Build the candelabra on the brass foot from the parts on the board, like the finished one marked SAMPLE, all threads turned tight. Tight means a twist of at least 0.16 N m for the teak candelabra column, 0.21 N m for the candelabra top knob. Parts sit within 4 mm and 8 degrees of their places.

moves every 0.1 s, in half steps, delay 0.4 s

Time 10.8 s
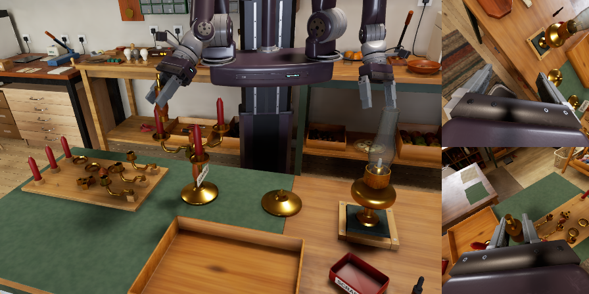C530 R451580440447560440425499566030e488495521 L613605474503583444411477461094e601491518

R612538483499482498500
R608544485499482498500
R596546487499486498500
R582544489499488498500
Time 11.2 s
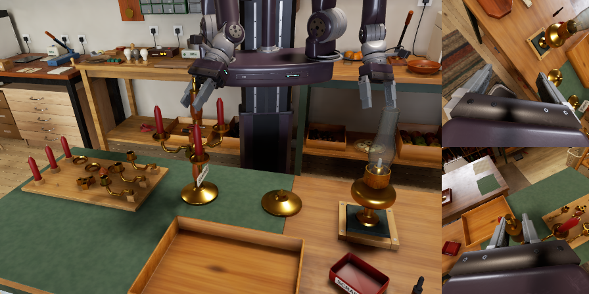C530 R477584437454560435418499557030e494495518 L613605474503583444411477461094e601491518

R579546488499486498500
R583550486500486500500
R589558486500486500500
R595562485499484498500
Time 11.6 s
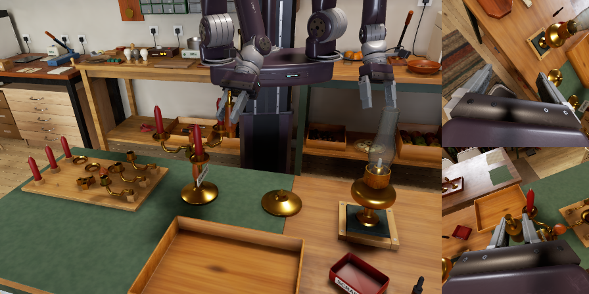C530 R498593434461560430413500549030e504501511 L613605474503583444411477461094e601491518

R598566486499484498500
R596566487499484498500
R594568488501484497500
R592570489501484497500
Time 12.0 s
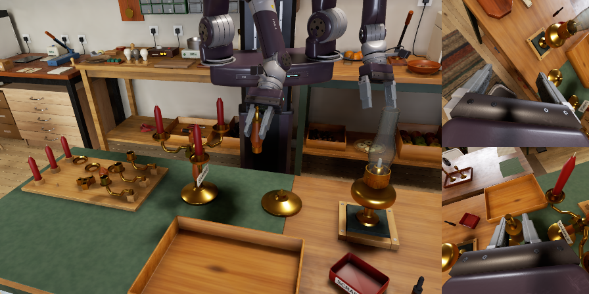C530 R516604431467560427408499540030e514510505 L613605474503583444411477461094e601491518

R588570488499484498500
R582564489499486498500
R564548494499490498500
R544534497500492500500
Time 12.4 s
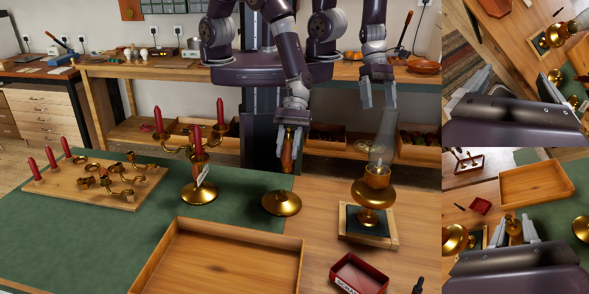C530 R537619427475560424405500531030e526524500 L613605474503583444411477461094e601491518

R522516500
R507504501
hold
hold
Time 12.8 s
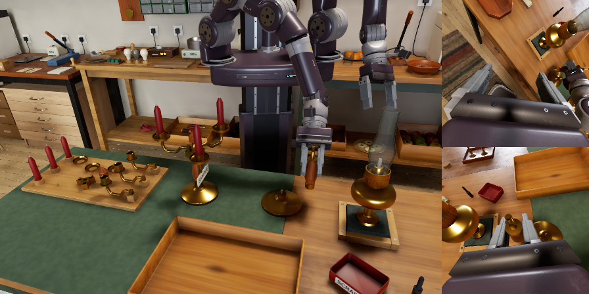C530 R552631425481560422403500523030e536538497 L613605473503583444411477461094e601491518

hold
hold
R496500501
hold
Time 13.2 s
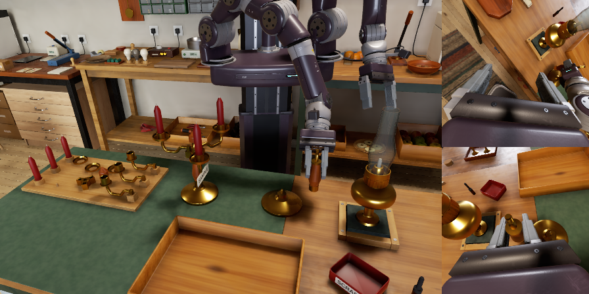C530 R554632425483560422402499521030e537541497 L613605474503583444411477461094e601491518

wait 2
R479496506
R461490511
R460488512497498499500
R464490508
R468492506
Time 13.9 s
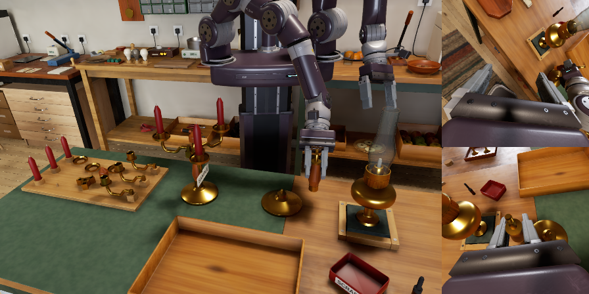C530 R554632425483560422402500521030e537540497 L613605474503583444411477461094e601491518

R469494508
R463494509
R457494511
R459494510
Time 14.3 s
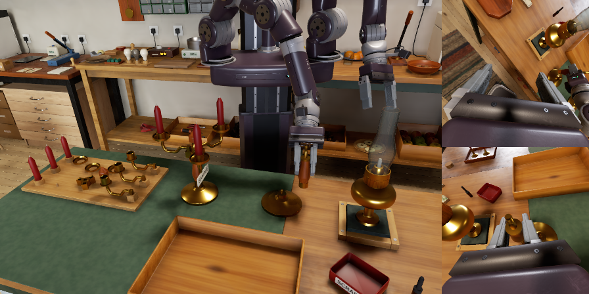C530 R546630427484560421402500520030e532536498 L613605474503583444411477461094e601491518

R464496508498500501500
R473502507
R483510505
R491520504
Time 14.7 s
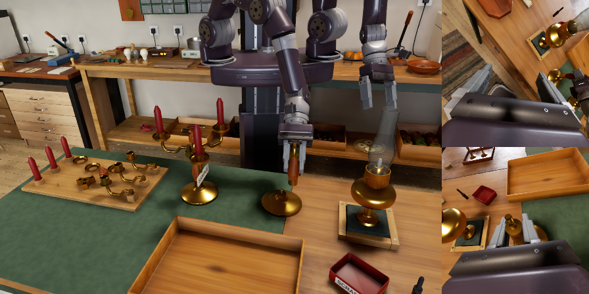C530 R539628428484560421402500520030e528533498 L613605473503583444411477461094e601491518

R496528501
R498520501
R499508503
hold
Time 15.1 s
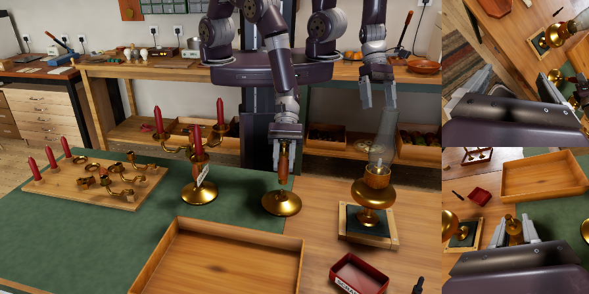C530 R533628429484559421402500520030e525533498 L613605474503583444411477461094e601491518

hold
hold
R498504501
R498508501500502500500
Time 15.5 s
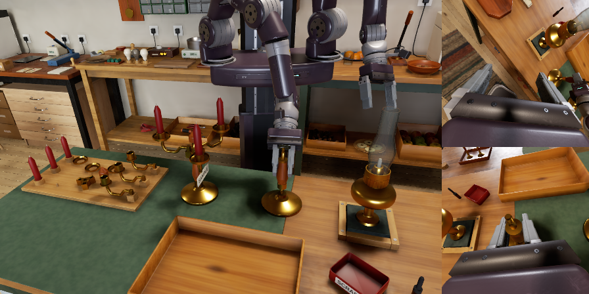C530 R533632429484559421402500520030e525536498 L613605473503583444411477461094e601491518

R498508501
R499508503
R499510503
R498510501
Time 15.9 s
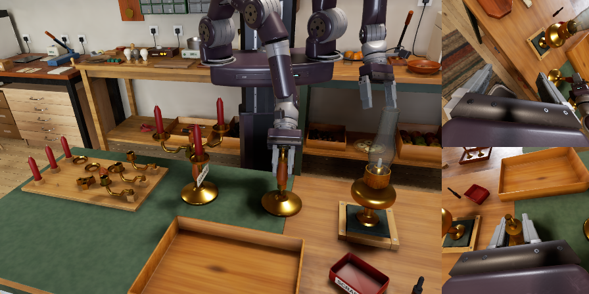C530 R533633429483559421402500521030e525536498 L613605474503583444411477461094e601491518

R498508501
R498510501
R498510501
R498506501
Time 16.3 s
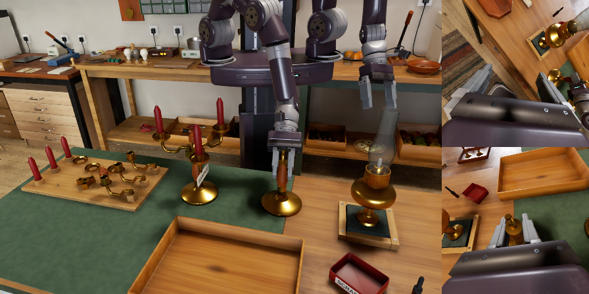C530 R533635429483559421402500521030e526538497 L613605474503583444411477461094e601491518

R498504501
R498502501498500501500
hold
hold
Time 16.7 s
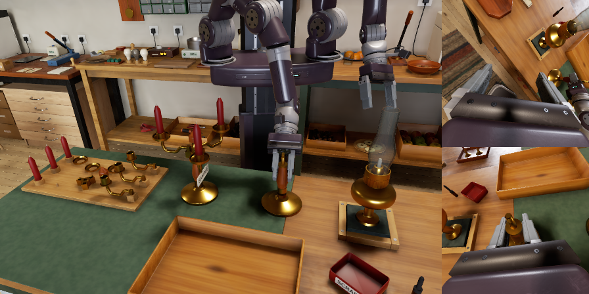C530 R533636429483559421402500521030e526539497 L613605474503583444411477461094e601491518

R496502501499500498526
hold
hold
hold
R501500502502500499500
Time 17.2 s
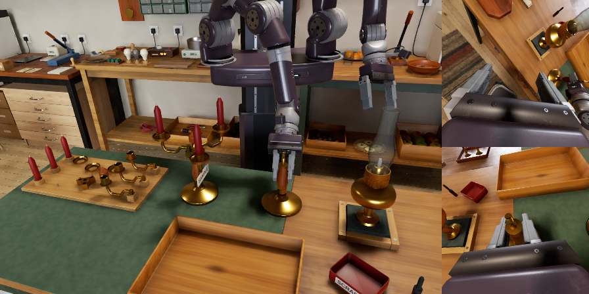C530 R533637429482559421402499521030e526540497 L613605474503583444411477461094e601491518

R500498504518500497500
R499496507536500492500
R497492510549500489500
R498490512556500488500
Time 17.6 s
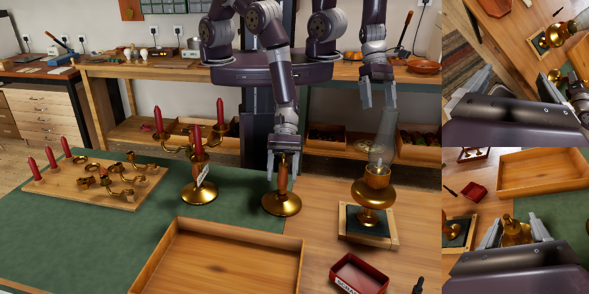C530 R532637429483559421402500521056e526540497 L613605474503583444411477461094e601491518

R501492513551500488500
R503494512543500489500
R500496511539500491500
R498498512536500492500
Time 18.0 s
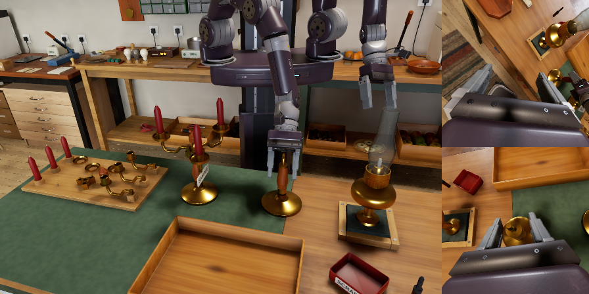C530 R533636431486576437402499521056e523531493 L613605474503583444411477461094e601491518

R498498512534500493500
R499498513534498493500
R503498514533496491500
R504498511527480493500
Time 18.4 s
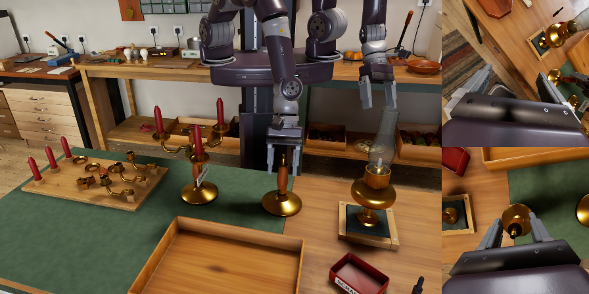C530 R533634432491592463402500521056e522519482 L613605474503583444411477461094e601491518

R503498507522462495500
R501498504514458497500
R500500504506464498500
R499500503500478500500
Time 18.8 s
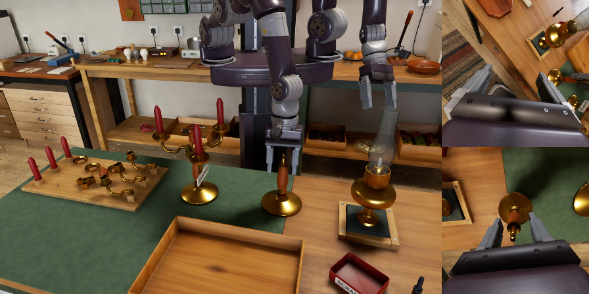C530 R533633434497599489402499520056e519519476 L613605474503583444411477461094e601491518

hold
hold
R499502503500500500486
hold
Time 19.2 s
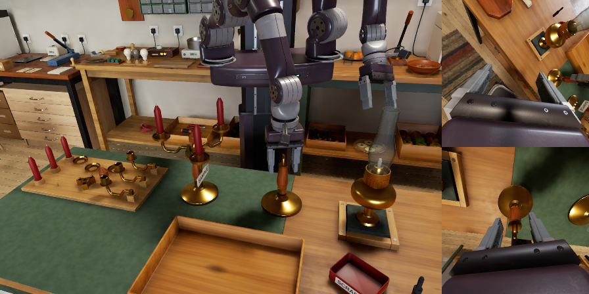C530 R534632435500600500400500493056e518520475 L613605473503583444411477461094e601491518

R499502503500518500460
R499500503499560498460
R497500503499596498490
R497504503499610498490
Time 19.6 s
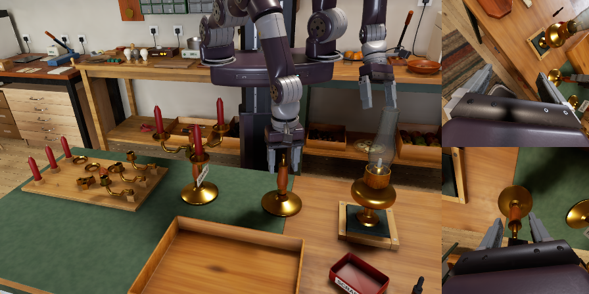C530 R534632435500600500401500489043e518520475 L613605474503583444411477461094e601491518

R497506503500612500490
R497508503501612497500
R497510503501610497500
R497510503502612499500
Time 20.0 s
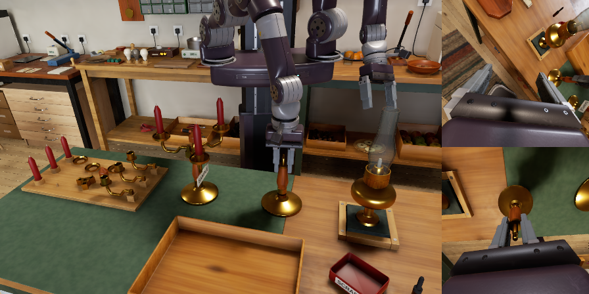C530 R534632435500600500402500519025e518520475 L613605473503583444411477461094e601491518

R497510503500610500500
R497508503500610500500
R497508503501610497500
R497508503501612497500
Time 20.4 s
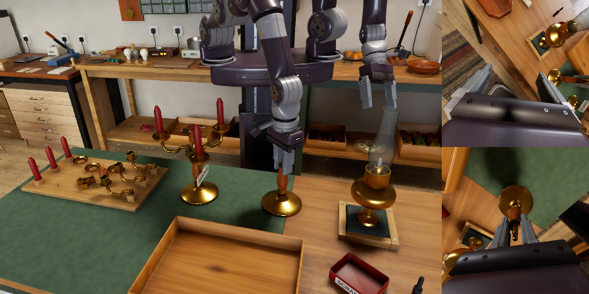C530 R534632435500600500449500586025e518521475 L613605474503583444411477461094e601491518

R497508503502612499500
R497508503502612499500
R497508503502612499500
R497508503502610499500
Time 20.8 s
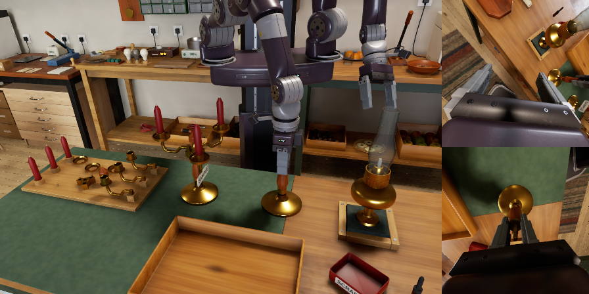C530 R534632435500600500539500592025e518521475 L613605474503583444411477461094e601491518

R497508503501610497500
R497508503501612497500
R497508503501612497500
R497508503501610497500
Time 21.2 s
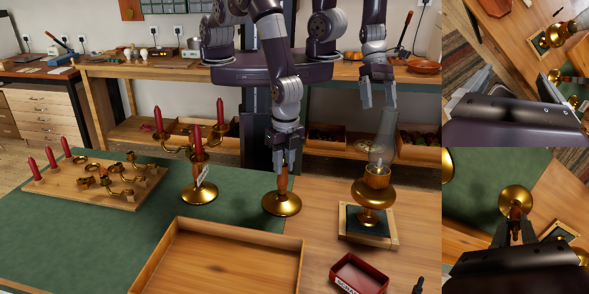C530 R534632435499600500591501542025e518521475 L613605474503583444411477461094e601491518

R497508503502610499500
R497508503500610500500
R497508503499612498500
R497508503499612498500
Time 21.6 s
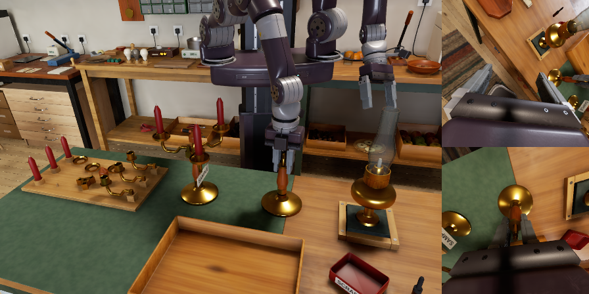C530 R534632435500600500587500451025e518521475 L613605474503583444411477461094e601491518

R497508503500612500500
R497508503502610499500
R497508503499576498517
R497508503500492500500
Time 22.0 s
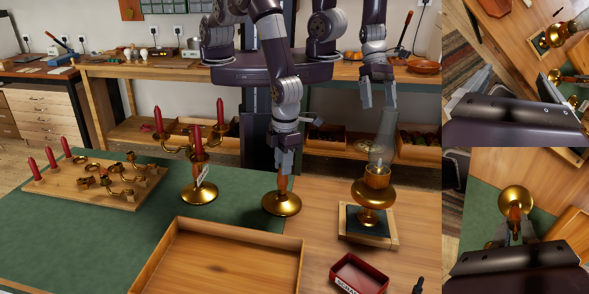C530 R534632435500600500522500403025e518521475 L613605474503583444411477461094e601491518

R500504500500420500500
R501498502500392500500
R499494503500388500500
R497496503500388500500
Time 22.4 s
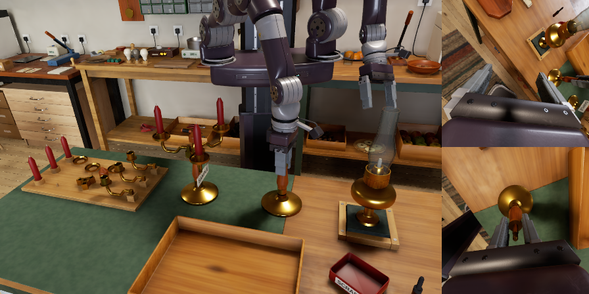C530 R534633435500600500451500413042e518521475 L613605474503583444411477461094e601491518

R497500503500388500500
R497500503500390500500
R499500503500390500500
R498502501500390500500
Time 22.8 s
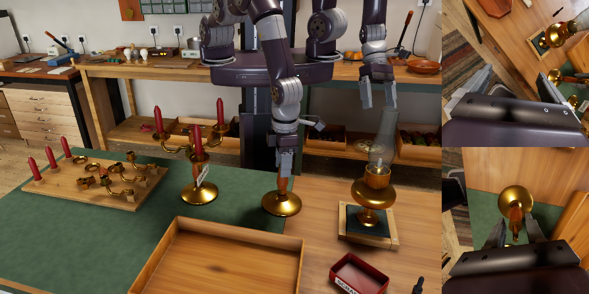C530 R534633435500600500519500402042e518521475 L613605473503583444411477461094e601491518

R498502501500388500500
R499500503500390500500
R499500503498388501500
R498502501498390501500
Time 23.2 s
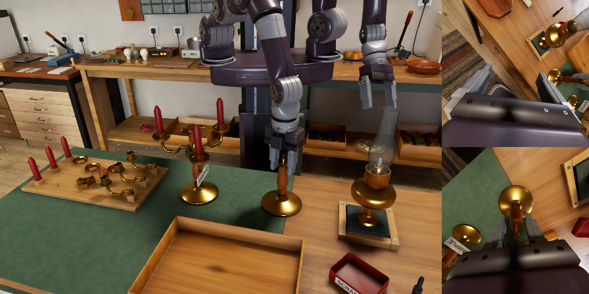C530 R534632435500600500585500448042e518521475 L613605473503583444411477461094e601491518

R498502501500390500500
R499502503500388500500
R499500503500390500500
R499500503498390501500
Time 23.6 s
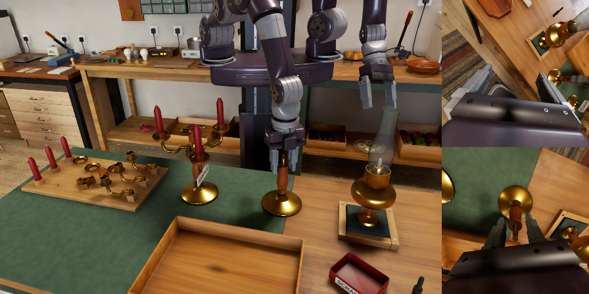C530 R534632435500600500596500530042e518521475 L613605474503583444411477461094e601491518

R496502501498390501500
R497502503500388500500
R499502503500388500500
R498502501498388501500
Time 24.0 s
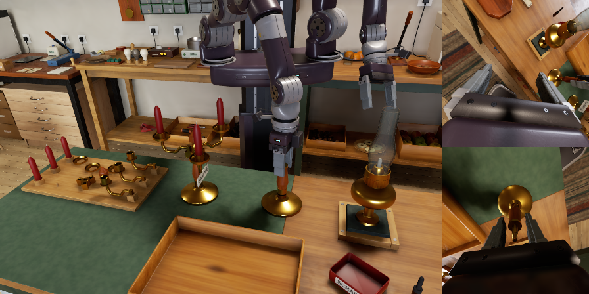C530 R534632435500600500542500591042e518521475 L613605473503583444411477461094e601491518

R498502501498390501500
R499500503500390500500
R499500503500390500500
R498500501500388500500
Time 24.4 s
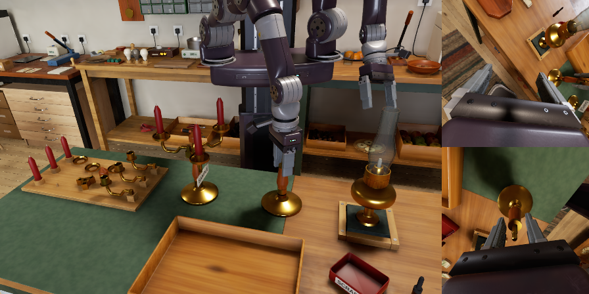C530 R534632435500600500461500592042e518521475 L613605474503583444411477461094e601491518

R498502501498424501460
R499502503499510498460
R499500503499582498460
R497500503500610500500
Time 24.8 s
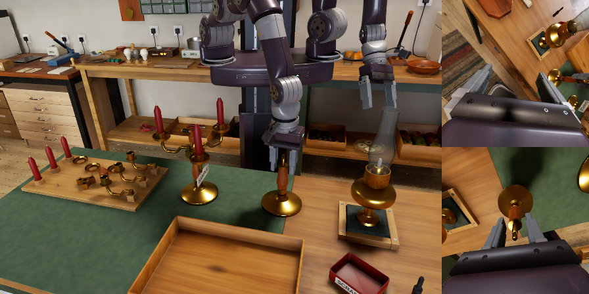C530 R534632435500600500405500533042e518521475 L613605474503583444411477461094e601491518

R497502503500612500500
R497506503500610500500
R497508503501610497500
R497510503501610497500
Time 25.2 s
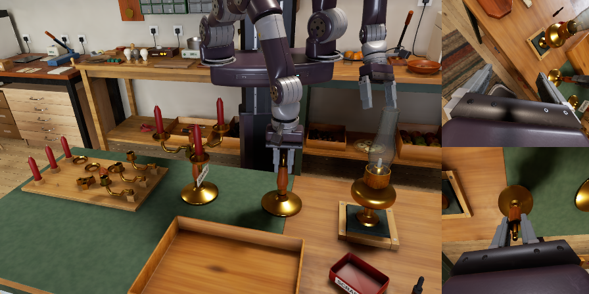C530 R534633435500600500402500519025e518521476 L613605473503583444411477461094e601491518

R497510503500612500500
R497510503500612500500
R497510503501612497500
R497508503501610497500
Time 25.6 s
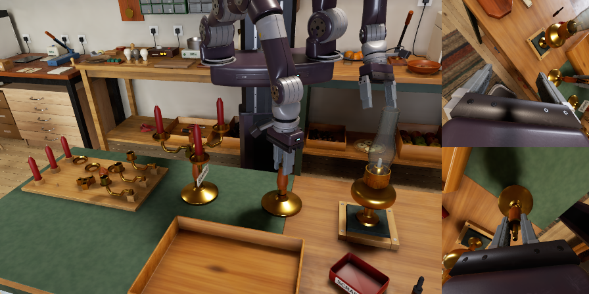C530 R534633435500600500458500591025e518522476 L613605474503583444411477461094e601491518

R497508503502610499500
R497508503502612499500
R497510503502610499500
R498510505502612499500
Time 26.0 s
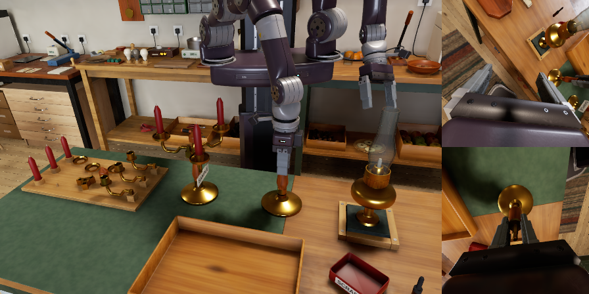C530 R534633435500600500540500592025e518522476 L613605474503583444411477461094e601491518

R498508505501612497500
R498508505501610497500
R498508505501610497500
R498510505501610497500
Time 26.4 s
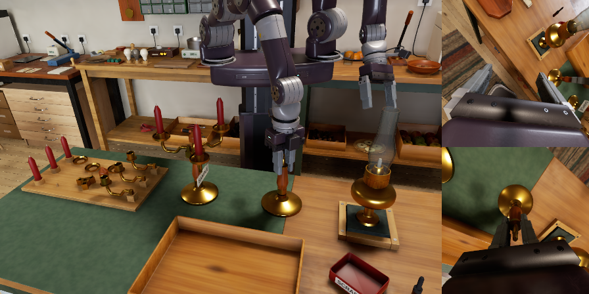C530 R534633435499600500595501533025e518522476 L613605474503583444411477461094e601491518

R498508505501610497500
R500508504499610498500
R500508504499610498500
R499510503499612498500
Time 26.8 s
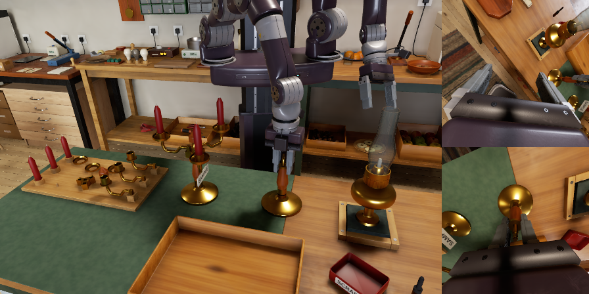C530 R534633435499600500592501460025e518522476 L613605473503583444411477461094e601491518

R499508503499612498500
R499508503499612498500
R499508503499594498500
R499508503499550498500
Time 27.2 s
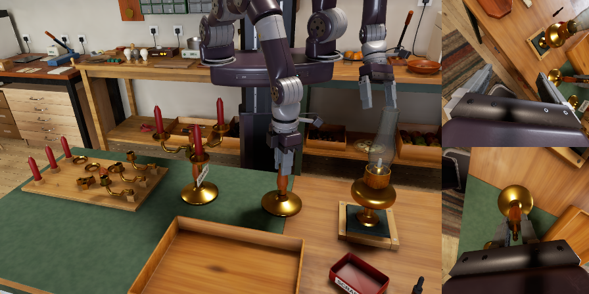C530 R534633435499600500523500403025e518522476 L613605474503583444411477461094e601491518

hold
R499508503500502500500
hold
hold
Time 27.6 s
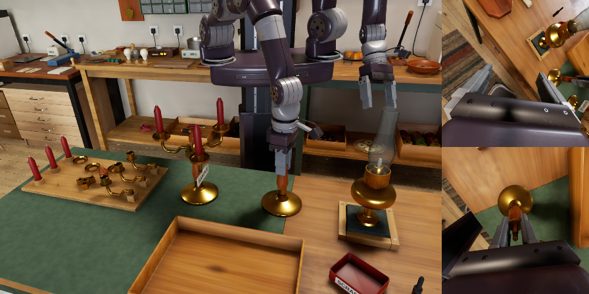C530 R534633435500600500446500416025e517522476 L613605474503583444411477461094e601491518

R499508503500482500517
R499508503500438500500
R499506503500402500500
R499502503500390500500
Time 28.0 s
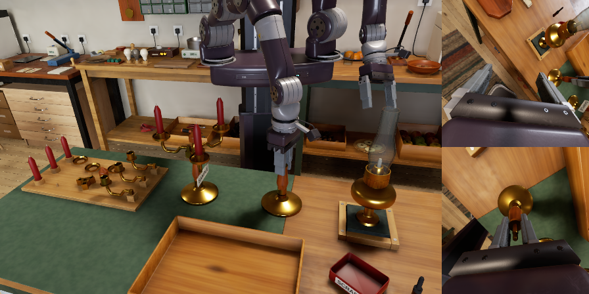C530 R534633435500600500441500420025e517522476 L613605474503583444411477461094e601491518

R499500503500390500500
R498500501500388500500
R498500501499388498500
R496502501499388498500
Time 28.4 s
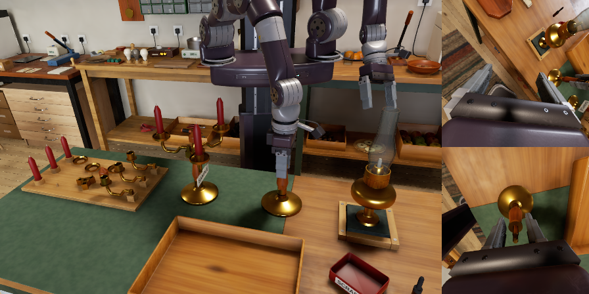C530 R534634435500600500478500403042e518523476 L613605473503583444411477461094e601491518

R497502503498390501500
R499502503498390501500
R499500503500390500500
R498500501500388500500
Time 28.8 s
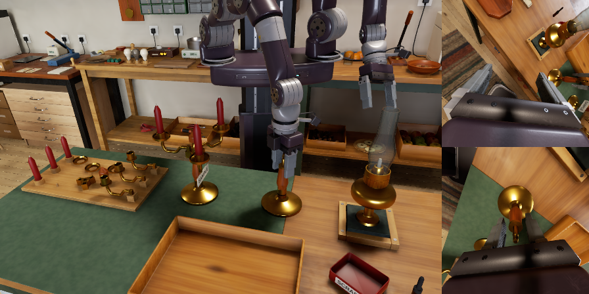C530 R534634435500600501549501413042e517523476 L613605474503583444411477461094e601491518

R498502501498388501500
R499502503498388501500
R499502503500390500500
R499500503500390500500
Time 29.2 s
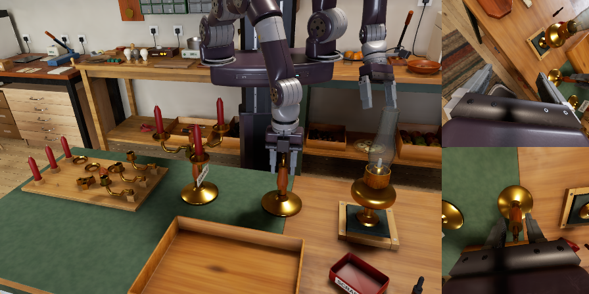C530 R534634435500600500599500488042e517523476 L613605474503583444411477461094e601491518

R497500503498390501500
R496502501498390501500
R498502501499390503500
R499502503498390501500
